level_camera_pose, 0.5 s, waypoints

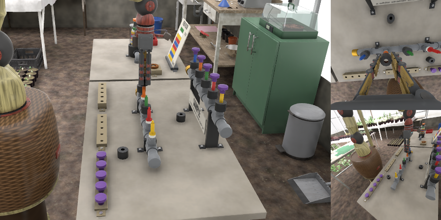R -60 523 1274, -1 100 0, 10 0 -99, 35. Camera 697, 2 46 89, 100 -4 0
R485631568499600500510500401035

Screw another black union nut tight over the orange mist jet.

R485640568500600500510500401025
